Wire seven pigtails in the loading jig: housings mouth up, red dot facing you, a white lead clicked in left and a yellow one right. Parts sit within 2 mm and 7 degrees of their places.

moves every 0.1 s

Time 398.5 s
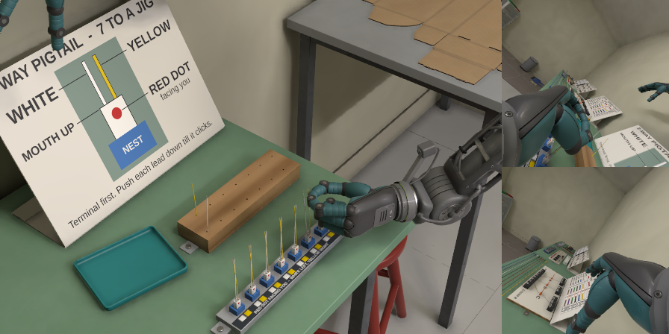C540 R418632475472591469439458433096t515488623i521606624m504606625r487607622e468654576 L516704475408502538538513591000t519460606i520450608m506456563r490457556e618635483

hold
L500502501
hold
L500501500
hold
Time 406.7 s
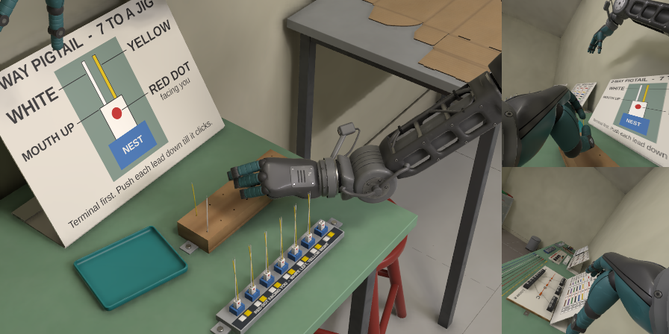C540 R418632475472591469439458433096t515488623i521606624m504606625r487607622e468654576 L487712494419547535558556559006t518468607i518438608m506457574r490460566e606643493

L488501483524480514500
L490501481523480514500
L493501481523480514500
L494501481524480514500
L495502481524480513500
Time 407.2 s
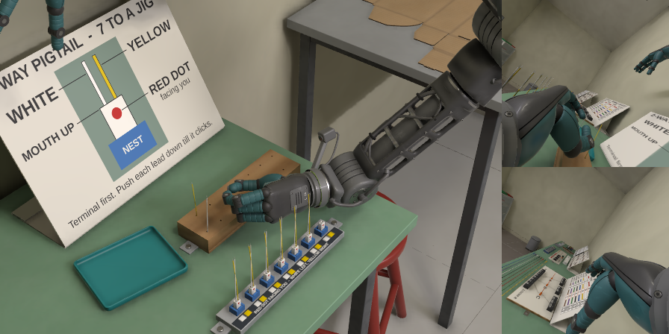C540 R418632475472591469439458433096t515488623i521606624m504606625r487607622e468654576 L482711483402513516520532593006t518468607i518438608m506457574r490460566e593648504

L494502482522481512500
L491501486516486509500e480505506
L487500490510491506500e485506496
L483500494e488507490
L482500498e488506490
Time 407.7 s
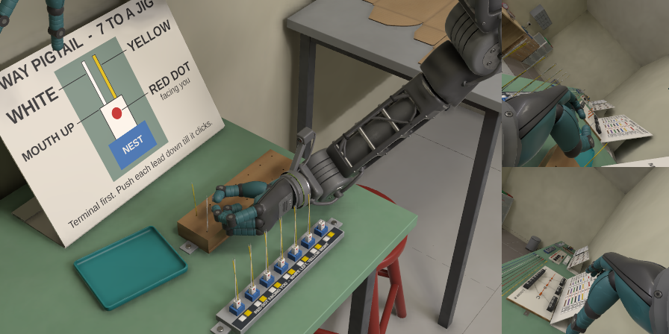C540 R418633475472591469439458433096t515488623i521606624m504606625r487607622e468654576 L476710477400500500500513599006t518468607i518438608m506457574r490460566e583651507

L487500500500500500500e493504493
hold
hold
hold
hold
L500500501
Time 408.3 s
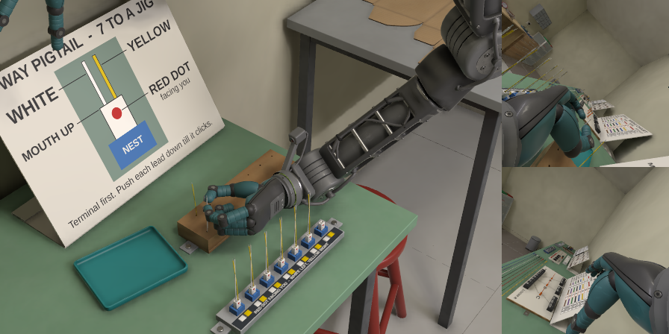C540 R418632475472591469439458433096t515488623i521606624m504606625r487607622e468654576 L474710477400500500500513599006t518468607i518438608m506457574r490460566e581652505

L500500502
hold
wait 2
Lt500495500i500505500
hold
Li500505500
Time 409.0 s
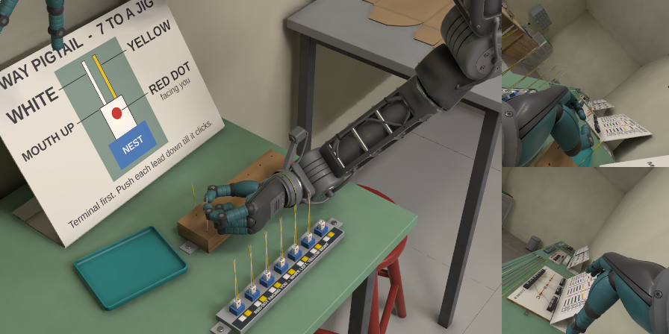C540 R418632475472591469439458433096t515488623i521606624m504606625r487607622e468654576 L474710478400500500500513599001t518465607i518441608m506457574r490460566e581652505

Li501505500
Li501505500
Lt500499500i501505500
Lt500501499i500502499
Lt500497498i500504498m500500498r500500498
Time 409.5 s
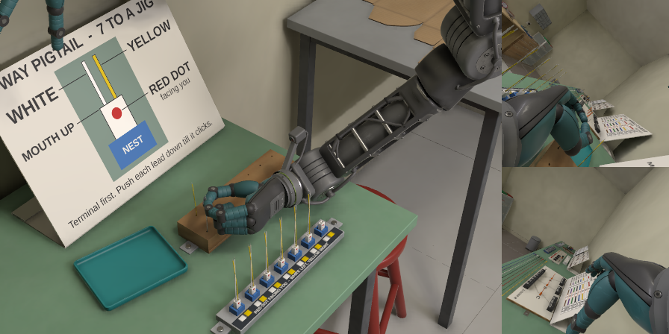C540 R418632475472591469439458433096t515488623i521606624m504606625r487607622e468654576 L474710478400500500500513599000t518463606i519448608m507457574r490460566e581652505

Lt500496497i500505497m500500497r500500497
Li501504498m500500497
Lm500500497r500500497
Lt500497499m500500497r500500497
Li500503499m500500497
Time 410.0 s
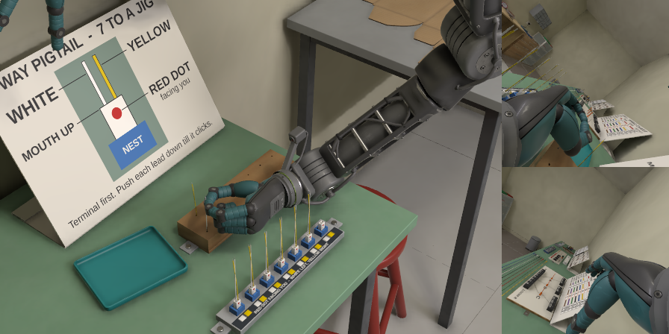C540 R418632475472591469439458433096t515488623i521606624m504606625r487607622e468654576 L474710478400500500500513599000t518461605i520450607m507456569r490460561e581652505

Lm500500497r500500497
Lt500496499m500500497
Li501504498m500500497r500499497
Lm500500497
Lm500499498
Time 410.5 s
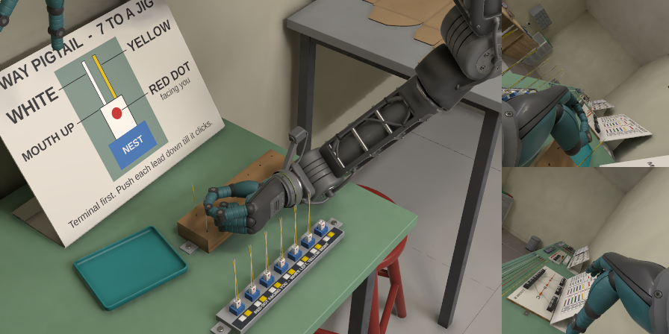C540 R418632475472591469439458433096t515488623i521606624m504606625r487607622e468654576 L474710478400500500500513599000t518461606i520450608m507456565r490459557e581652505

Lr500499499
hold
hold
L500494500
L500487500
L501481499
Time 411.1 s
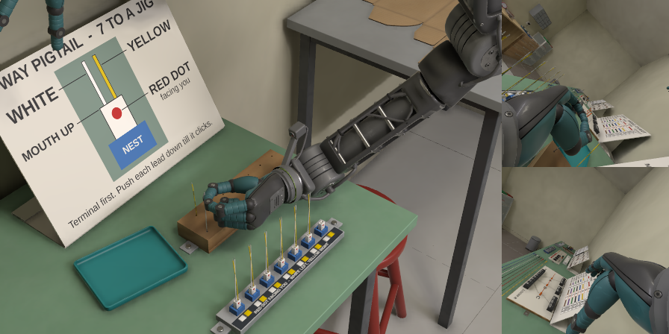C540 R418632475472591469439458433096t515488623i521606624m504606625r487607622e468654576 L474707478400500500500513599000t518461606i520450608m507456564r490458556e583651506

L502479499
L504481499
L508485501
L517491508
L526496517
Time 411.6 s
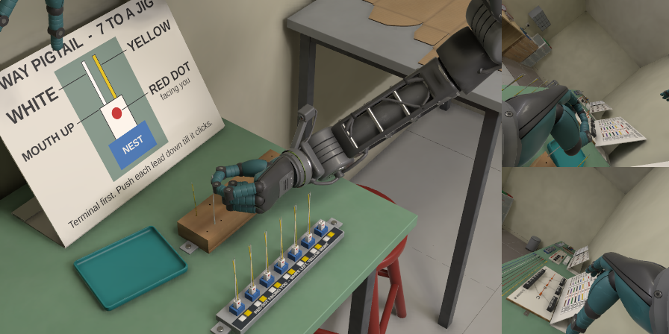C540 R418632475472591469439458433096t515488623i521606624m504606625r487607622e468654576 L479700479400500500500513599000t518461606i520450608m507455564r490458556e591647509

L533500528e523489501
L536500533500501500500e525488499
L541500529500505499500e532487487
L545500521500511498500e539486474
L550500509499515498500e543483462
